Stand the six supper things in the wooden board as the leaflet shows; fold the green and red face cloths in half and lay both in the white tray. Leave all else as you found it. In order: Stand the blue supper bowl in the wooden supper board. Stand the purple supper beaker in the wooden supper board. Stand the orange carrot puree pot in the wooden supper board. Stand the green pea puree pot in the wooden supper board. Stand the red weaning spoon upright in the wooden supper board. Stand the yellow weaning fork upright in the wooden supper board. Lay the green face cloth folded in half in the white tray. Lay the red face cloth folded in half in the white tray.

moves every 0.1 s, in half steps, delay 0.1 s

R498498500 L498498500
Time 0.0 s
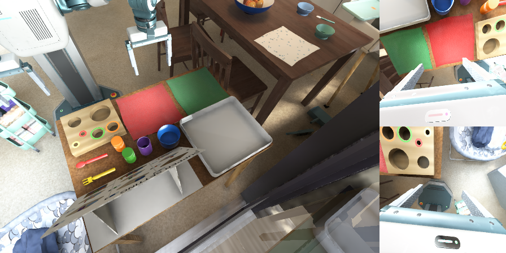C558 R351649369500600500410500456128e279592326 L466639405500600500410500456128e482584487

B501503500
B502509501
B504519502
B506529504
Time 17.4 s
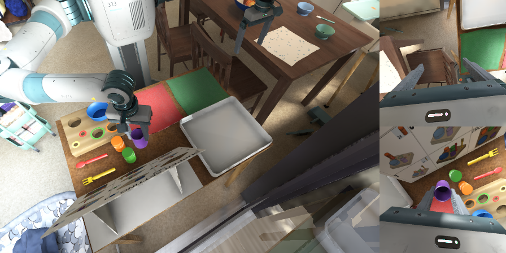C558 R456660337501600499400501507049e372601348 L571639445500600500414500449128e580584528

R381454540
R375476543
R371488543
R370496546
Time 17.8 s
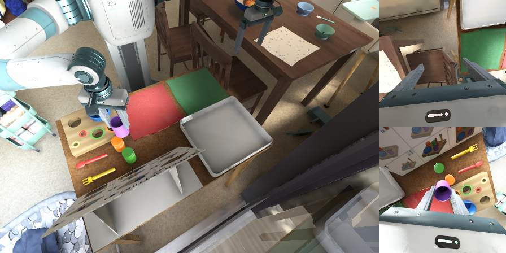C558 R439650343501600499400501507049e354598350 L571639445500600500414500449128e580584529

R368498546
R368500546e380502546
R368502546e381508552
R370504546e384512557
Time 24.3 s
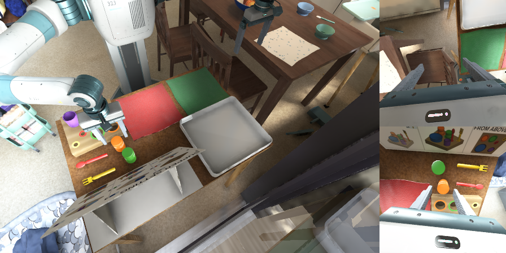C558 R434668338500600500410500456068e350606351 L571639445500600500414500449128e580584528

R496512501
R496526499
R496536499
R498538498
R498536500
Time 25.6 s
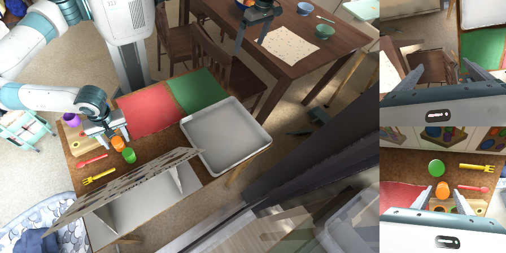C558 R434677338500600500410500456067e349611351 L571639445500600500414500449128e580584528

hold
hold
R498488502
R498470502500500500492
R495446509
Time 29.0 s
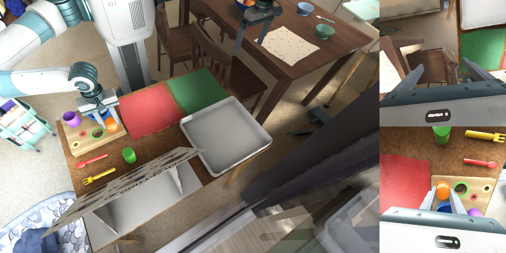C558 R423675358500600500410500456041e338610354 L571639445500600500414500449128e580584528

R498500502
hold
hold
R498500502500500500512
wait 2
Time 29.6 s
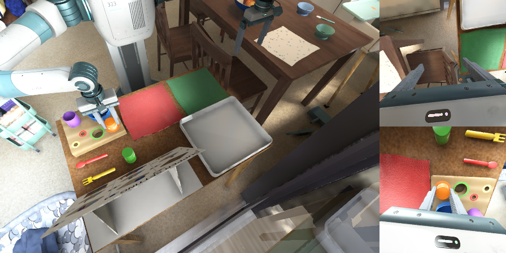C558 R423675358500600500410500456041e338610354 L571639445500600500414500449128e580584528

hold
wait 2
R500476500
R501454496500502500500
R517440477500512500500
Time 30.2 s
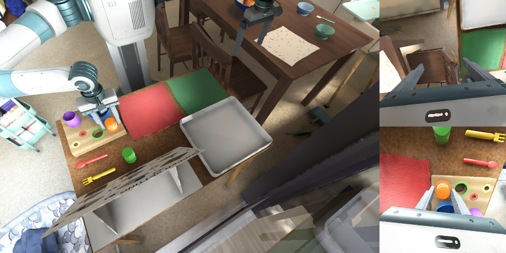C558 R423674358500600500410500456053e338610354 L571639445500600500414500449128e580584528

R533444454500522500500
R551462429500534500500
R561480413500540500500
R566492406500544500500e574492482
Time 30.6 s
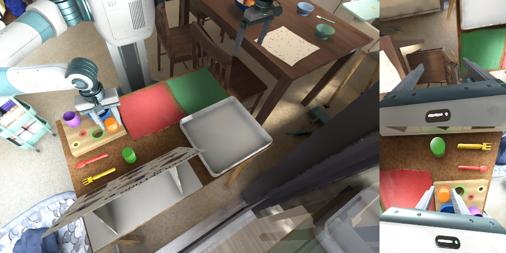C558 R429666350500600500405500468053e343606353 L571639445500600500414500449128e580584528

R569496404500546498515e578492483
R567498404498546498500
R564500408498544498500
R551510425498534500500
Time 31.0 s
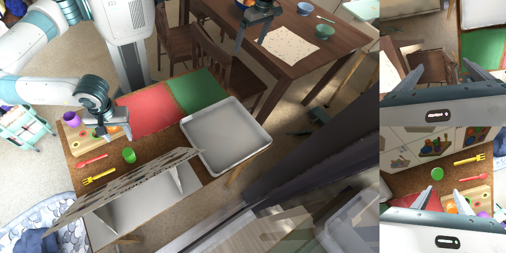C558 R441665334500600501400500493068e355605350 L571639445500600500414500449128e580584528

R534520448498524500500
R518520471
hold
R501502496498502498500
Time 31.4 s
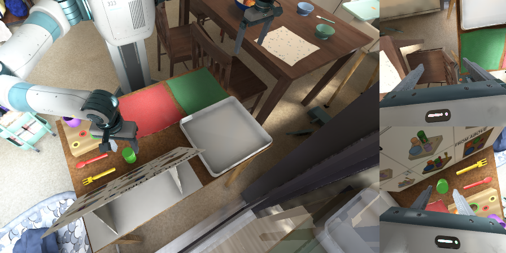C558 R446668326500600501400499506068e365606349 L571639445500600500414500449128e580584528

hold
hold
hold
R496518503
R496536503498500500500
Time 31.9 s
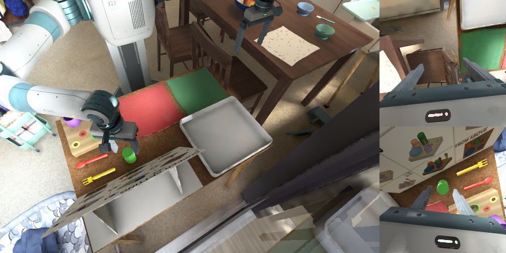C558 R447668326500600500400500507068e365607349 L571639445500600500414500449128e580584529

R496550503
R498550502
R498534500
R498518500
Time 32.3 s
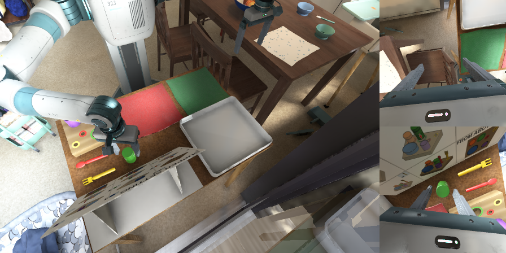C558 R447675326500600500400500507068e364610349 L571639445500600500414500449128e580584529

hold
hold
hold
R498498502500500498466
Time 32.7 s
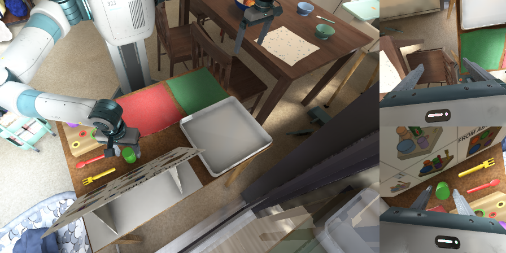C558 R447677326500600500400500507068e364611349 L571639445500600500414500449128e580584529

hold
hold
R498498500500500500500
R498494500
R496474503500500500491
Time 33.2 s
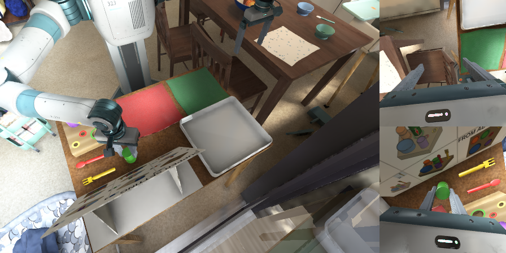C558 R447677326501600499400501507041e364612349 L571639445500600500414500449128e580584529

R489454508e496474499
R463444524e468472503
R432450543e437476508
R406460560e409486515
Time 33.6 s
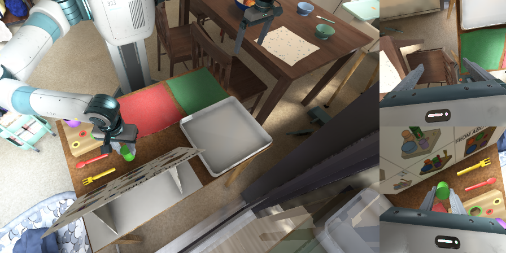C558 R445672327500600499400500507041e362608349 L571639445500600500414500449128e580584529

R392470568e396490521
R388474573e391490528
R388478573e394494532
R390482573e397494537 Le499502494
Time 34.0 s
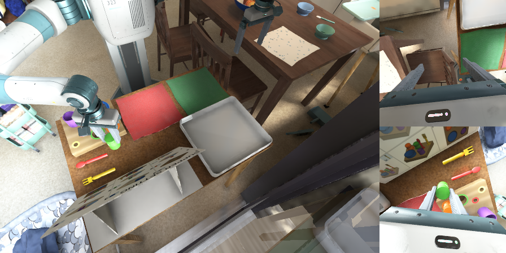C558 R429666337501600499400501507041e345606352 L571638445500600500414500449128e580583529

R398486567
R421504551
R449518533
R475520518
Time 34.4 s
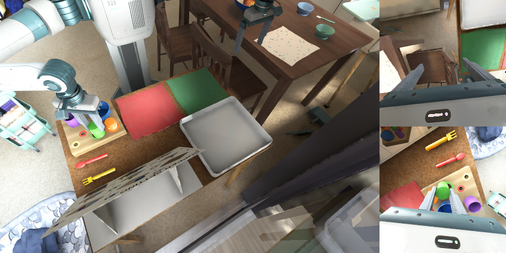C558 R413664348501600499400501507041e328605358 L571639445500600500414500449128e580584529

R489514508
hold
hold
hold
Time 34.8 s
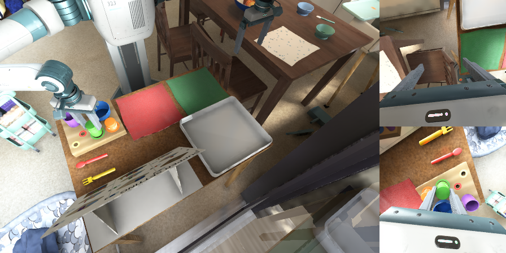C558 R410667350500600500400500507041e325607360 L571639445500600500414500449128e580584528

hold
R500502502
R500506502
R500510502
R500510502
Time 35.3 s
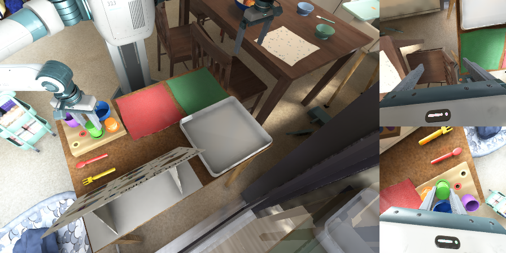C558 R410668350500600500400500507041e325607360 L571639445500600500414500449128e580584528

R500512502
R498512502
R498512502
R498512502
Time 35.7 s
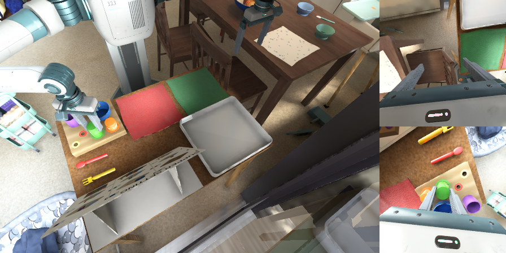C558 R410670350500600499400501507041e325608360 L571639445500600500414500449128e580584528

R498510500
R498510500
R498510500
R498512502
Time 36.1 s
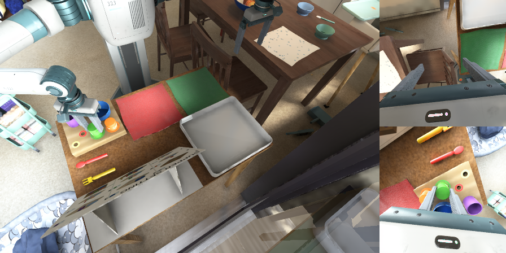C558 R410672350500600500400500507041e325609360 L571639445500600500414500449128e580584528

R498512502
R500512502
hold
hold
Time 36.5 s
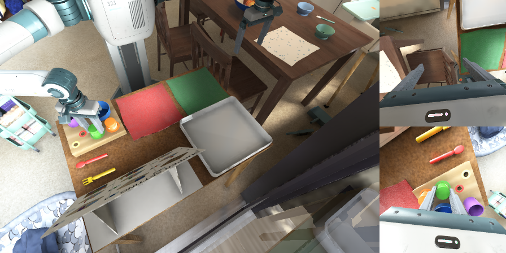C558 R410674350500600499400500507041e325610360 L571639445500600500414500449128e580584528

hold
hold
R498500502500500502512
hold
hold
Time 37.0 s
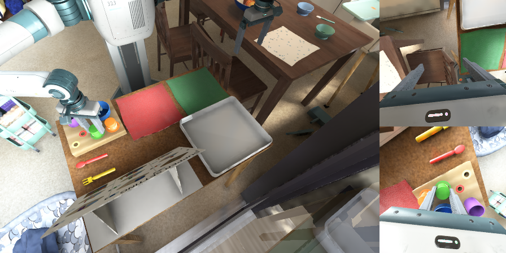C558 R410675350500600500400500507053e325610360 L571639445500600500414500449128e580584528

R498498500
hold
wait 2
R498474502
R498452500500502498500
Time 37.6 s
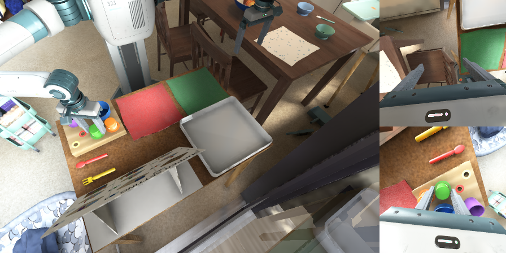C558 R410675350500600500400500507053e325610360 L571639445500600500414500449128e580584528

R497442494505510495500
R496450487513518490500
R494470479522526486500
R492488475525530482500
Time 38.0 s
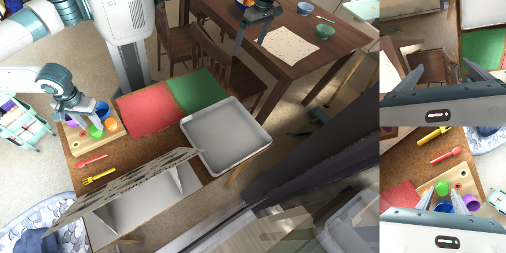C558 R409668349502600502401502511053e324608360 L571639445500600500414500449128e580584528

R492500473527532481500
R491504471527534481474
R493504471527534481500
R493504471527534481500
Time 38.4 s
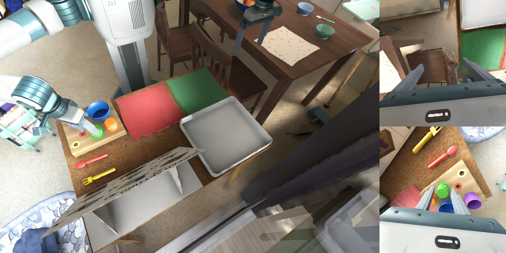C558 R408667345514598516405508529038e320609363 L571639445500600500414500449128e580584528

R493502469525534482500
R495502468525534482500e482506511
R495502468527534481500
R495502468527534479500
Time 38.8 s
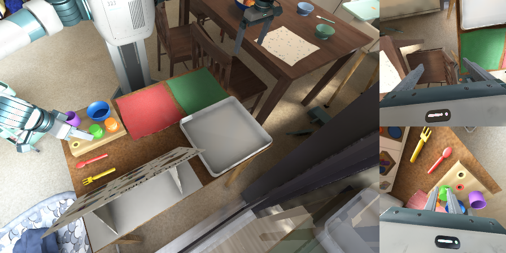C558 R407668339528592527414512549027e316611365 L571639445500600500414500449128e580584528

R495502468527534479500
R493502469527534481500
R493502467527534481500
R493500467525534482500
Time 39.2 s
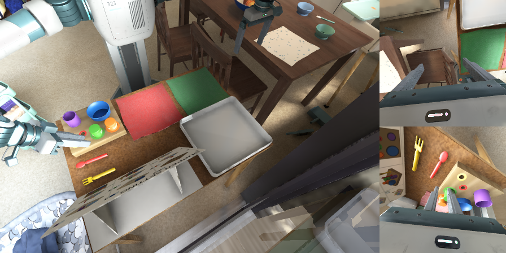C558 R407668334544583534426511567027e313613367 L571639445500600500414500449128e580584528

R494502464525534482500
R494506462527534481500
R493522459527534481500
R491538457525532482500
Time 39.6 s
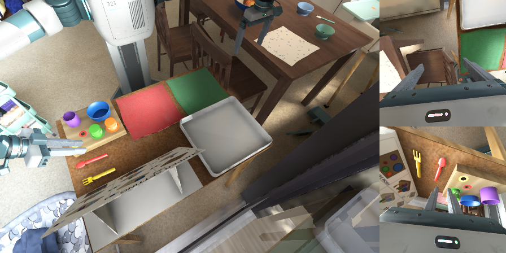C558 R406669329557574537439507579027e311616368 L571639445500600500414500449128e580584528

R496548464518524487500
R500548476511516490500
R504534489505508495500
hold
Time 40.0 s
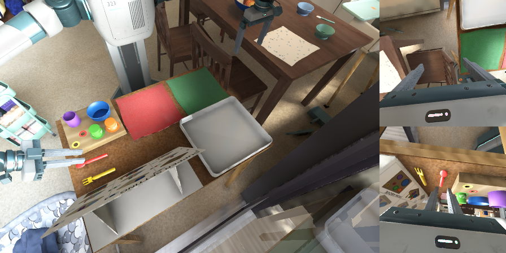C558 R405676322570562536454500589027e312621369 L571638445500600500414500449128e580584528

hold
hold
hold
R505508503
R511518506
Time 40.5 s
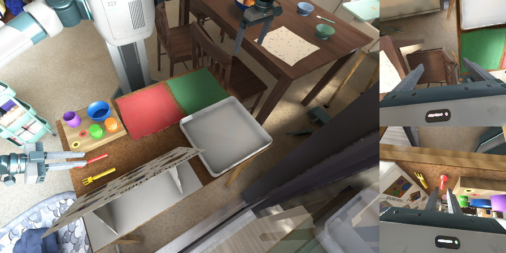C558 R405678321571561535456500590027e312622368 L571639445500600500414500449128e580584528

R513524508
R513526508
R511524508
R511522506
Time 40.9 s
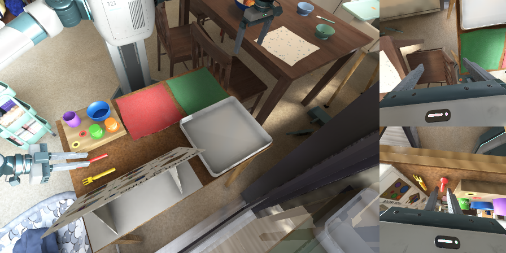C558 R407682322571561535456500590027e313624368 L571639445500600500414500449128e580584528

R507514505
R505506503
hold
hold
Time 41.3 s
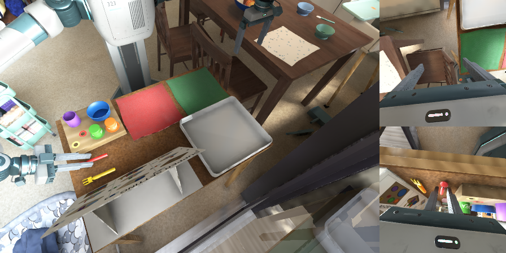C558 R408685322571561535456500590027e314625368 L571639445500600500414500449128e580584528

hold
R500498502500500500473
hold
hold
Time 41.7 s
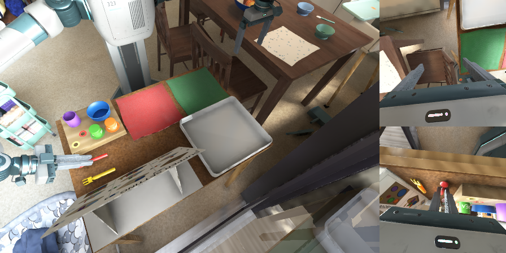C558 R409685322571561535456500590013e314625368 L571639445500600500414500449128e580584528

hold
R498494502
R498472502
R499444504498500502500e492470501
R496412515492498511500
R496394523487496520500
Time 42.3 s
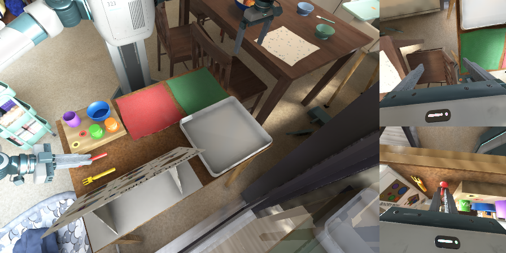C558 R409682322571561535456500590012e313624368 L571639445500600500414500449128e580584528

R494402525481496531500
R497424519478496538500
R501454508476496540500
R504476499475496543500
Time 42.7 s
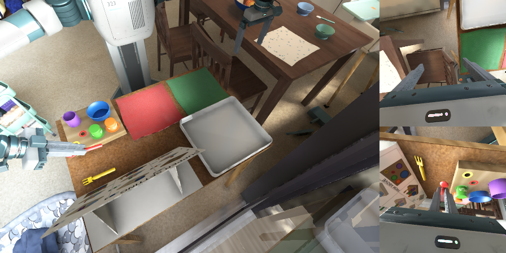C558 R408668326562572531454501589012e310614369 L571638445500600500414500449128e580584528

R505490495475496543500
R505494495473496543500
R502494498473496543500
R500494502475496543500
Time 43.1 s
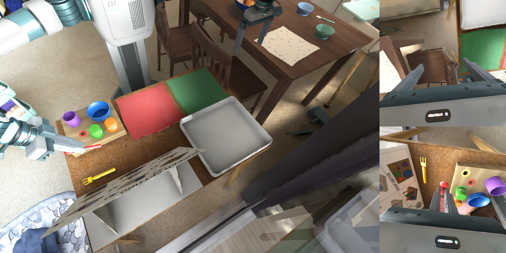C558 R409664325539590519452503587012e315609365 L571639445500600500414500449128e580584528

R495494509475496543500
R492492515475494543500
R486490525473494543500
R481490531473496543500e540468481
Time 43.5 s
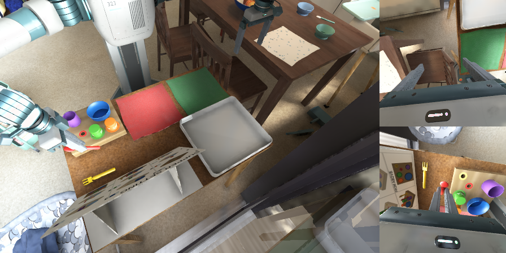C558 R409663326519598507449503586012e322605361 L571639445500600500414500449128e580584528

R476488540475496543500
R471488547475496543500
R470486553475496543500
R469486556475496543500e550468482
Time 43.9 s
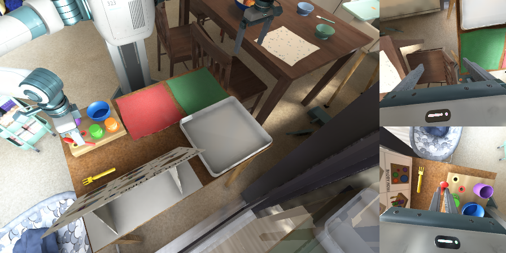C558 R406662331495600492446504584012e328600359 L571638445500600500414500449128e580583528

R469484558475496543500e560450482
R467484558477496544500e570430484
R469484558477496542500e577428485
R470486553478496540500e583430488
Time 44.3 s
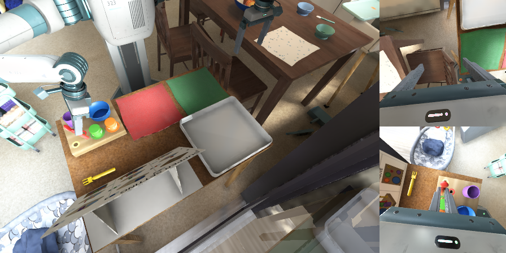C558 R400660341469592475443503582012e336593356 L571639445500600500414500449128e580583528

R475504543483498531500e573448490
R480520530489498522500e558464493
R488522516494500511500e540482496
hold
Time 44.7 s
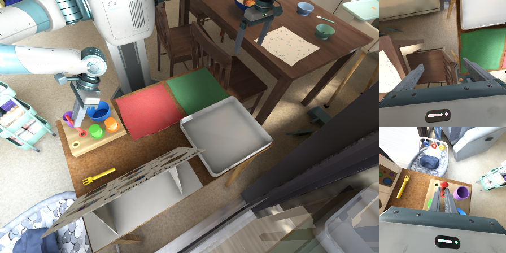C558 R396660349452580465441500581012e348583354 L571639445500600500414500449128e580583528

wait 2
R498500502
hold
R498502502
R498506502e508492501
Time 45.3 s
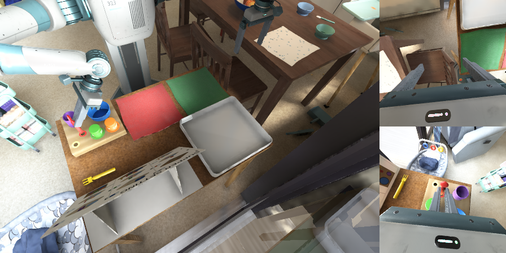C558 R396661349451579464441500581012e350582354 L571639445500600500414500449128e580584528

R498510500e508488501
R498510500e511484502
R498510500e508490501
R498512502e508498499
